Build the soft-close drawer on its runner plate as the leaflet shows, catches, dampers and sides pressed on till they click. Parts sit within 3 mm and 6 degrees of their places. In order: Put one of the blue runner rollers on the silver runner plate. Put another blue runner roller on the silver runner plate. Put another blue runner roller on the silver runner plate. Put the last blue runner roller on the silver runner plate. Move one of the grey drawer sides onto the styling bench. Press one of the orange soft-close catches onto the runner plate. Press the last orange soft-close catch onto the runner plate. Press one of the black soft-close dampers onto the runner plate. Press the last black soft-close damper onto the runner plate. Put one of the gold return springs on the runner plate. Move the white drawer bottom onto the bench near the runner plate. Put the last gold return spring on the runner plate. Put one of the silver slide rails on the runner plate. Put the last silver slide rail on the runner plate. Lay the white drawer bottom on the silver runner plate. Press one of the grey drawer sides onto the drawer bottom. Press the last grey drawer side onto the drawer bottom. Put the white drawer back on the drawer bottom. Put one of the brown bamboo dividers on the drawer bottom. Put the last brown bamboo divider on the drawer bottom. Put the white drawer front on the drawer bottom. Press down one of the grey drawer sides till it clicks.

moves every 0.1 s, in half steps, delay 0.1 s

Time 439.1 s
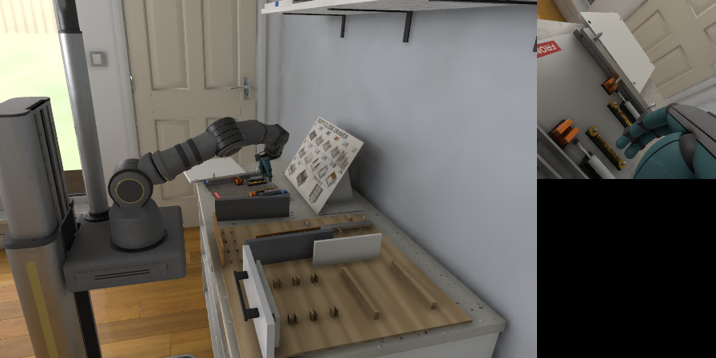C522 R501632585512599505462500592036t512515604i520563605m506563605e471568492

R623498374504510485500
R621500374504510485500
R623500374504512485500
R621500374504512485500
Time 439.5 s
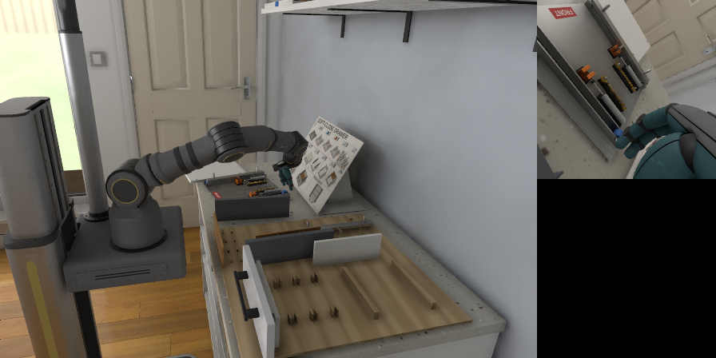C522 R520632565520598507467500594036t512515604i520563605m506563605e474568479

R621500374504510485500
R621502376505508487500
R619506378503508488500
R608516387503508490500
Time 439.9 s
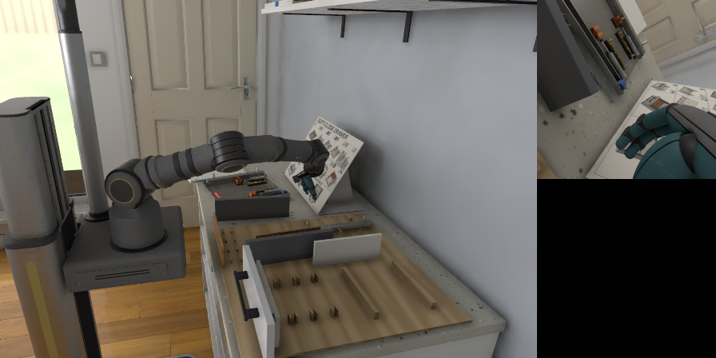C522 R539632546528596508472500596036t512515604i520563605m506563605e476572470

R594526401
R570540426501504494500
R547548452
R523540473
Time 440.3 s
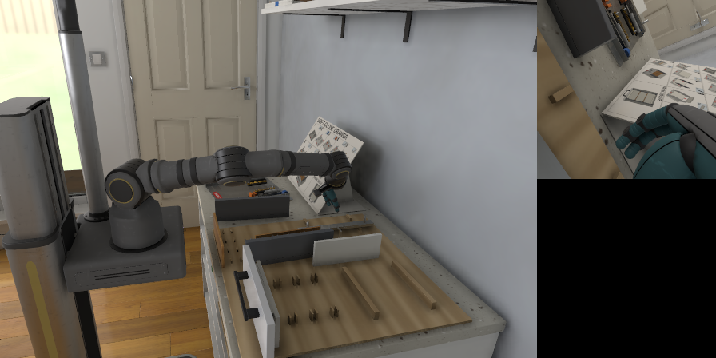C522 R554635530532594509475499597036t512515604i520563605m506563605e478581470

R511524489
hold
hold
hold
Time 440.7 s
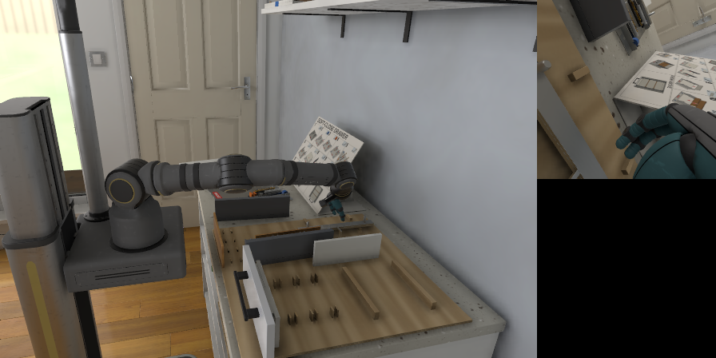C522 R557640527533594509475500597036t512515604i520563605m506563605e479585471

hold
R502520500
R502542502
R502556502
R502554502
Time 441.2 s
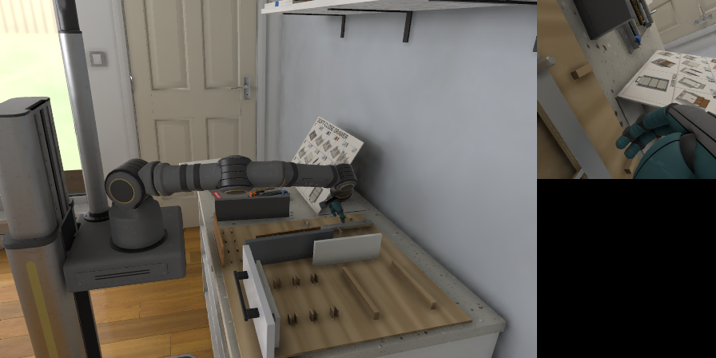C522 R558643527533594509476500597036t512515604i520563605m506563605e479586471

R500536502
hold
R500508500
hold
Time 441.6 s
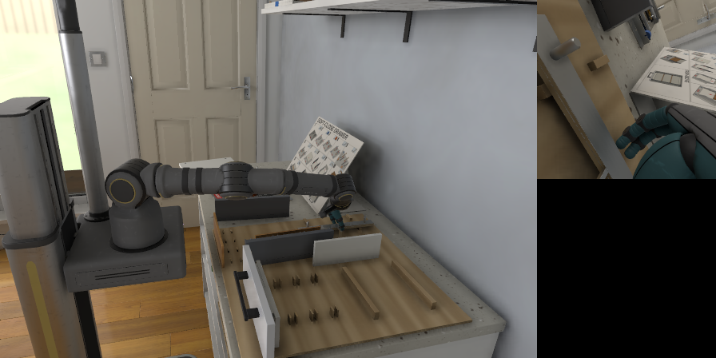C522 R558649527533594509475500597036t512515604i520563605m506563605e479590473

hold
hold
Rt501504500i500498500m500498500
Rt501506500i500496500m500496500
Ri500496500
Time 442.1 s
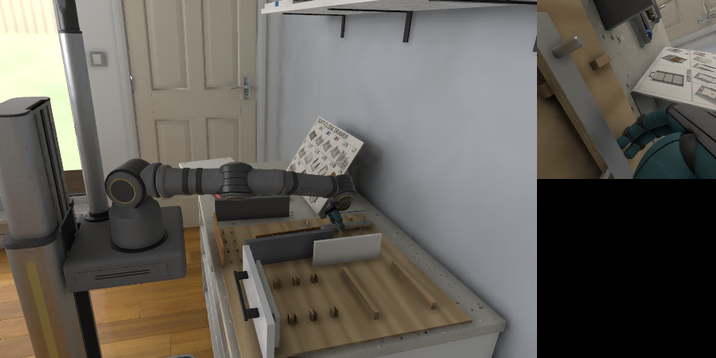C522 R558650527533594508475500597034t512516604i520563605m506563605e479591473

Rt500505500i500496500m500496500
Rt500504500i500496500m500496500
Rt500504500i500496500m500496500
Rt501504500i500496500m500496500
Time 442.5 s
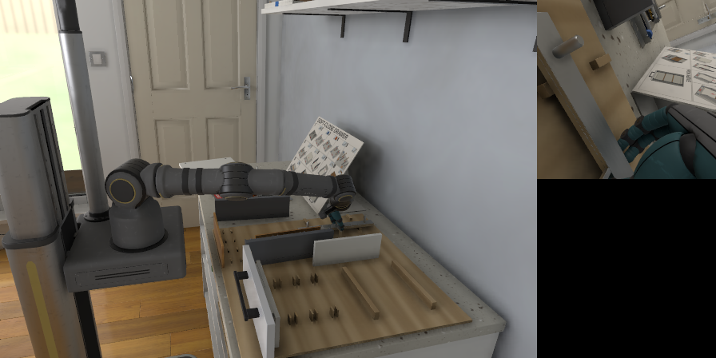C522 R558650527533594509475500597024t512521604i520558605m506558605e479591473

Rt501504500i500496500m500501500
Rt501505499i500498500m500498500
Rt502514495i499494498m499494497
Rt503523491i499489496m499488495
Rt503524491i498488496
R500496500t502517495i499491498m500491498
R500480500t502516495
R500462498
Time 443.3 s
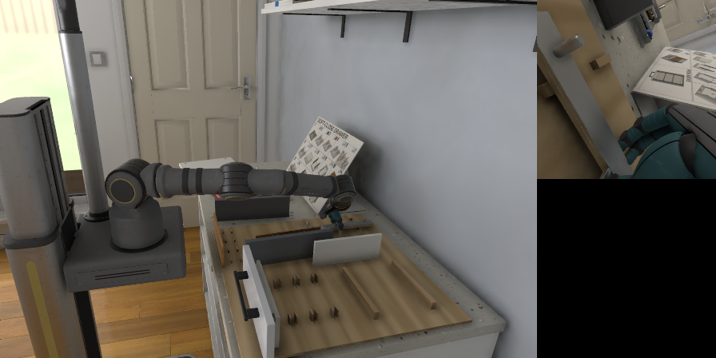C522 R558650527533594509475500597019t512524604i520556605m505556605e479591473

R500436498m500492497
R500418498t501518494i499491497m499491496
R498408500t501520493i498489497m499490496
R498410500500502500500t502523492i498488496m499489496e493460493
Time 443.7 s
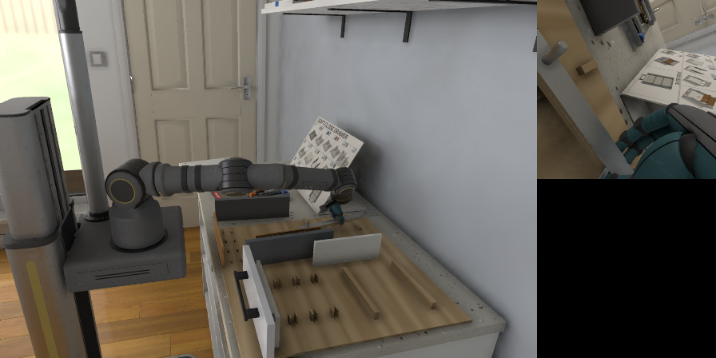C522 R558643527533594508476500597019t513524604i520556606m506555605e479587472

R494434501500514500500t502524491m500489495
R492460499500528500500
R488482499500542502500
R486492500502554502500
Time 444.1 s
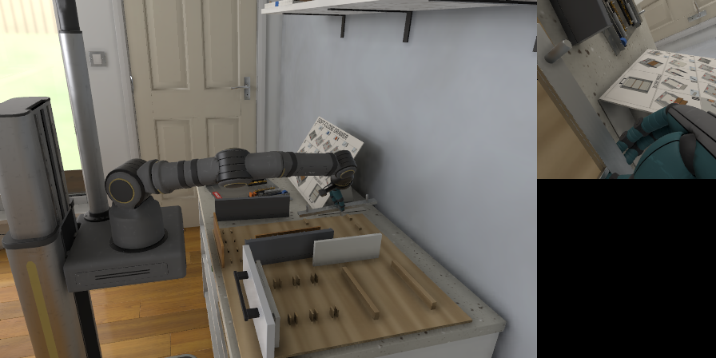C522 R558632527534594506481500598018t513524604i519555605m506555605e478580469

R484498500502560504500
R484498500502562504500
R486498500502564504500
R488498499502564504500
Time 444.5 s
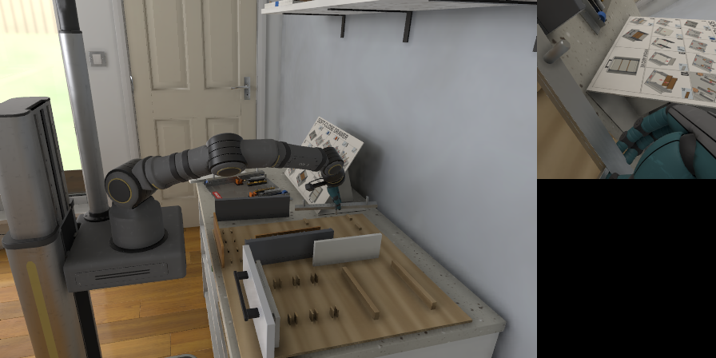C522 R556631527533594497511500599018t513524604i519555605m506555605e474569464

R488498499502564502500
R490498499502564502500
R490496499502564502500
R490496499502564502500
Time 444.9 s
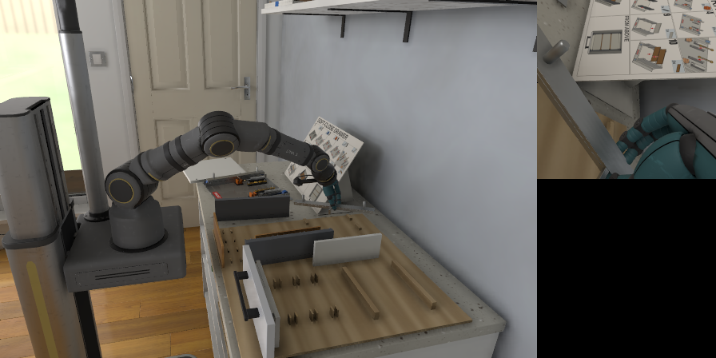C522 R554632527528595487543499590018t513524604i519555605m506555605e469558470

R490494499502564502500t501524491
R490494499502566502500
R492492499502566502500
R492492499502564502500
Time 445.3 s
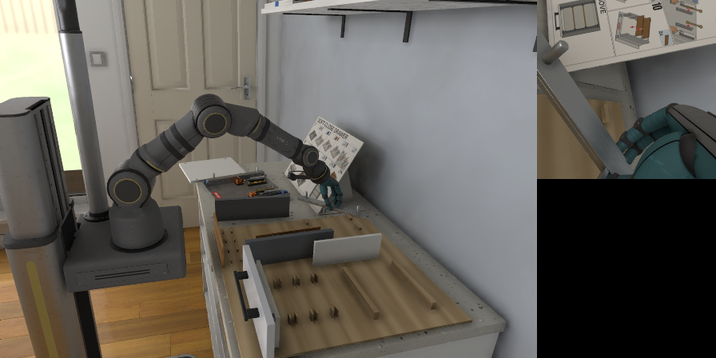C522 R552632527521596480571499571018t512524604i519555605m506555605e463551484

R490492499500562502500
R488492499500556502500
R490492499500542500500
hold
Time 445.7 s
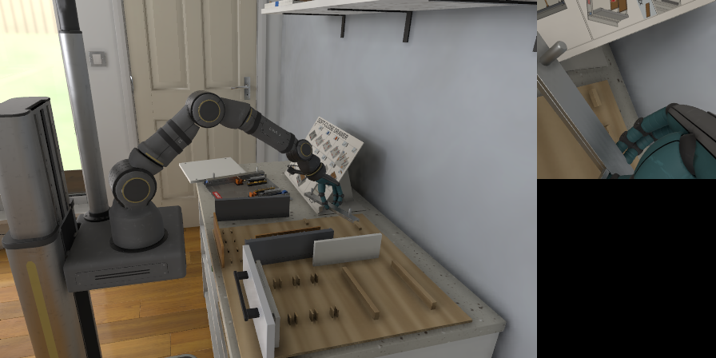C522 R550632527512596475590500544018t512524604i519555605m506555605e457550498

hold
hold
hold
hold
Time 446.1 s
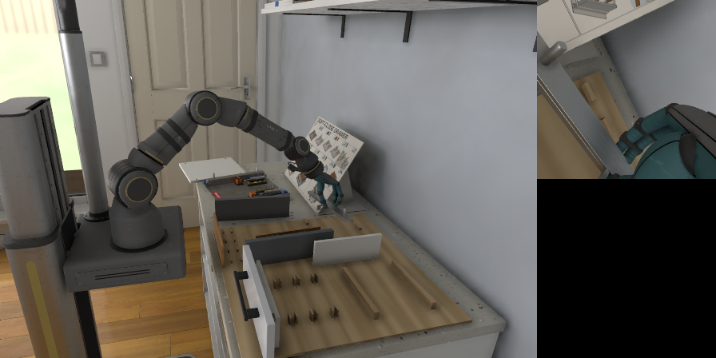C522 R549631527510596474594500534018t512524604i519555605m506555605e455551501

hold
hold
R500500498
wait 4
B499503500
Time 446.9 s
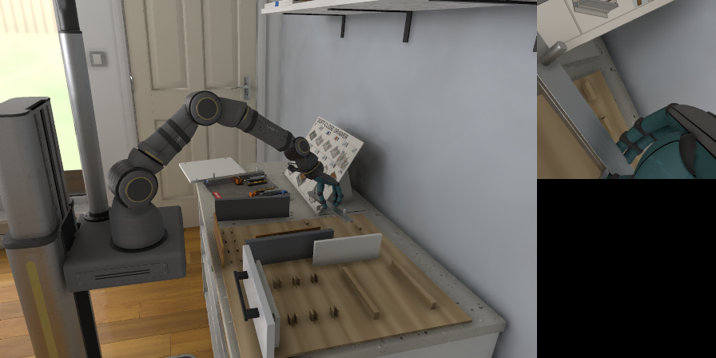C522 R549631526510596474594500534018t512524604i519555605m506555605e455551501

B498511500
B496523500
B494535500
B492545499
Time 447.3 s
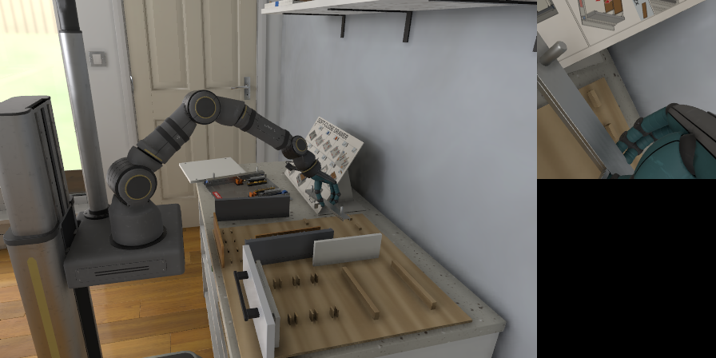C522 R547631532510596474594500534018t512524604i519555605m506555605e453551506

B490554499
B489561499
B488565500
B488567500
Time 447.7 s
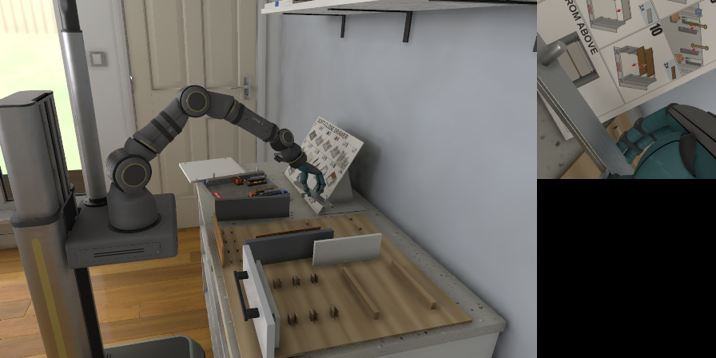C522 R537631553510596474594500533018t512524604i519555605m506555605e444551525

B488566499
B488563499
B489557500
B491549500
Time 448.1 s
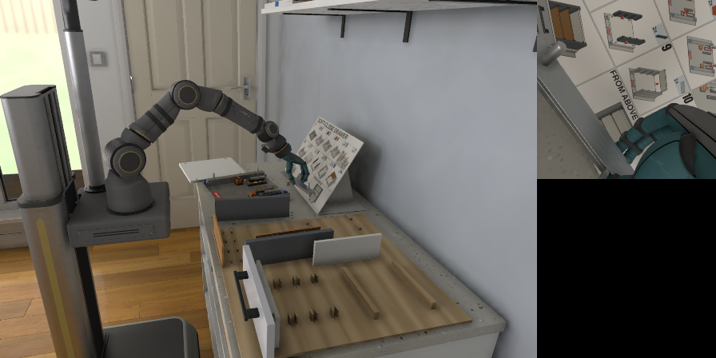C522 R525631578510596474594500533018t512524604i519555605m506555605e433551550

B493540499
B495529499
B497517500
hold
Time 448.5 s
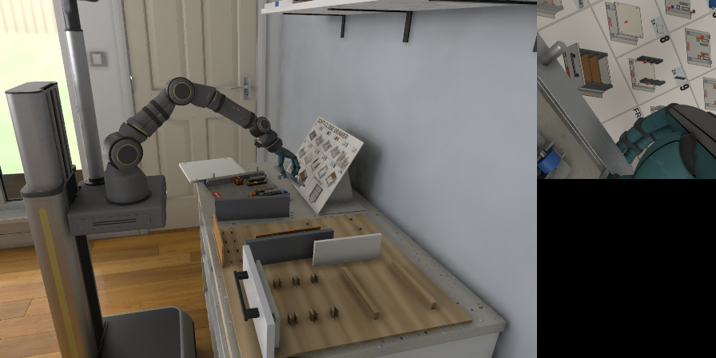C522 R519631592510596474594500533018t512524604i519555605m506555605e426551566

hold
hold
hold
hold
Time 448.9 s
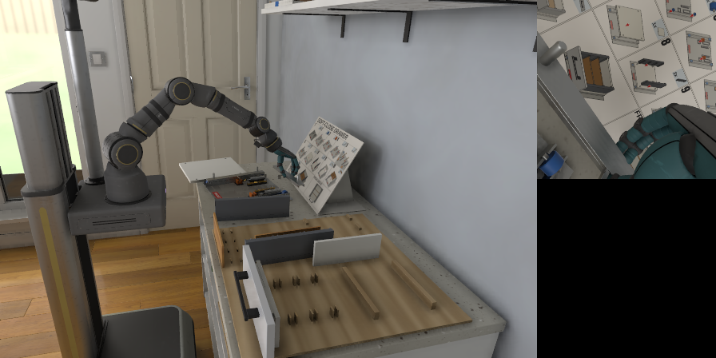C522 R519631592510596474594500533018t512524604i519555605m506555605e425551568

hold
R485498494500512500500
R469498489502526500500
R456498485502542498500
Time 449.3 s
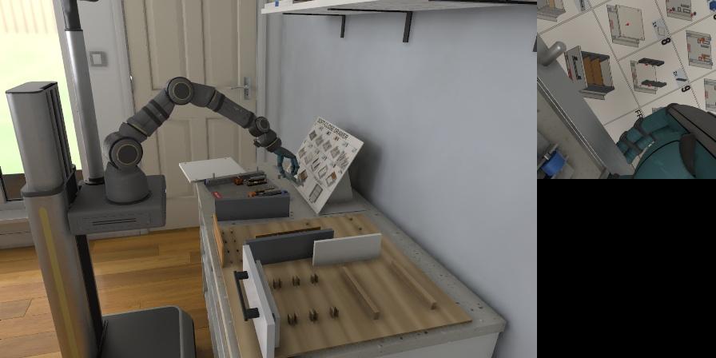C522 R518632592509596474595500531018t512524604i519555605m506555605e425551568

R452496483502554498500
R454494483502560498500
R456494483502564498500
R458496483502564498500
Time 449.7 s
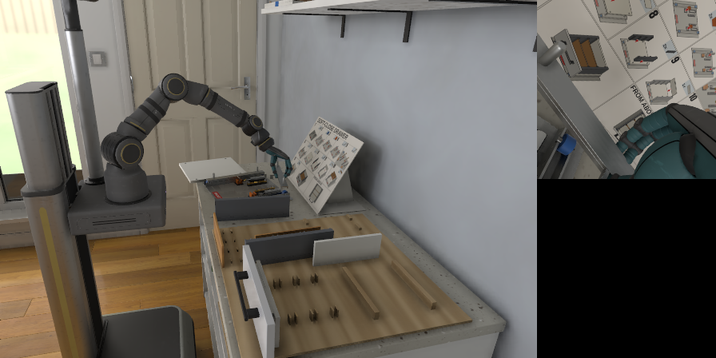C522 R511631590502596473600499504018t512524604i519555605m506555605e418550574

R458498485502564498500
R460500484502564498500
R460500484502564498500
R462500484502564498500
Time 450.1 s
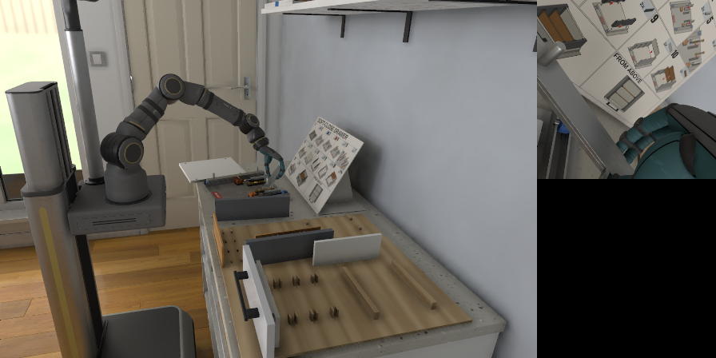C522 R504631588495597475595498470018t512524604i519555605m506555605e414551580

R462502484502564498500
R460504484502564498500
R460506484502564498500
R458508483502564498500
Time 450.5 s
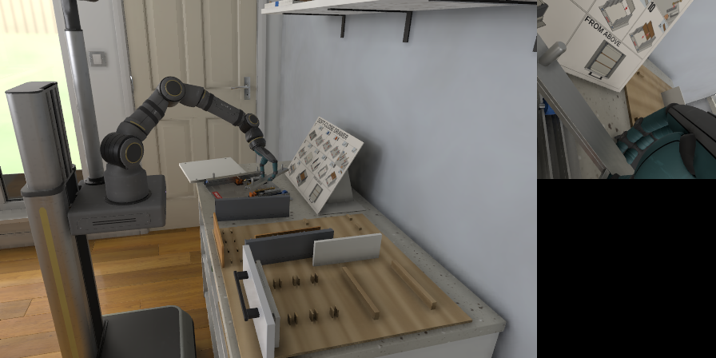C522 R498632585488597480580497440018t512524604i519555605m506555605e414554583

R458512483502562498500
R456520481502560500500
R458530483502556500500
R464542486502542500500
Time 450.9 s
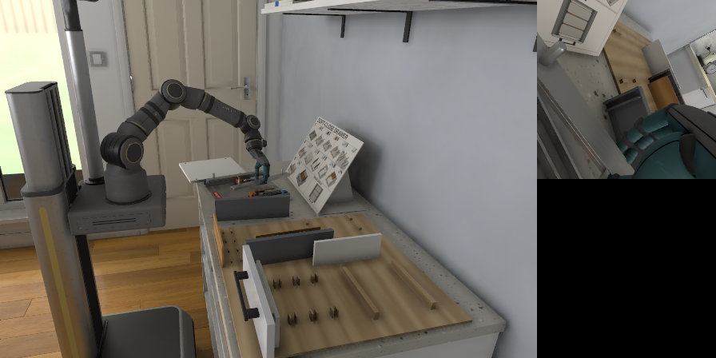C522 R491635583483598486556497417018t512524604i519555605m506555605e414557585

R475548489500526500500
R485540494
Rt503523491i499488496
hold
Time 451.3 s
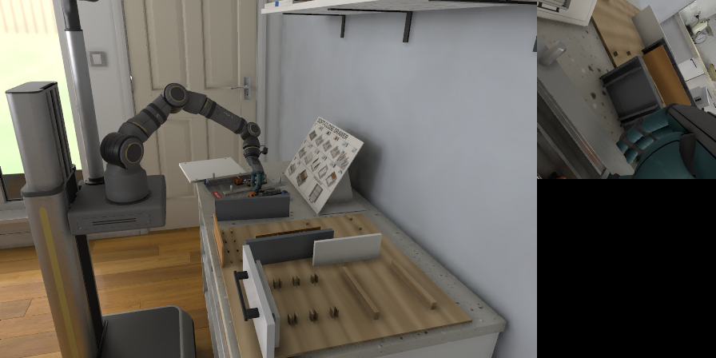C522 R487642582481598488543497410018t512524604i519555605m506555605e415560587

hold
hold
hold
hold
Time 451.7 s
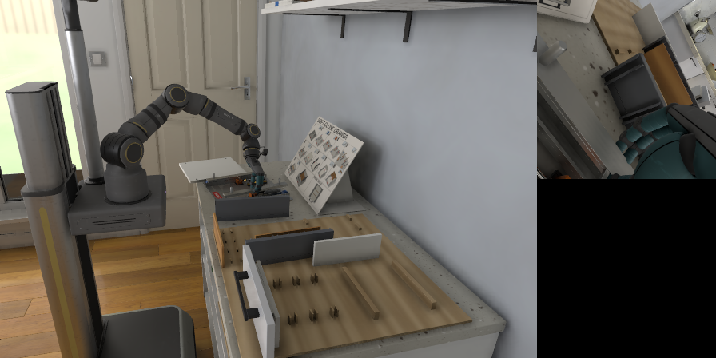C522 R486642582481598488542497409018t512524604i520555605m506555605e416561587

hold
R502496500
hold
hold
hold
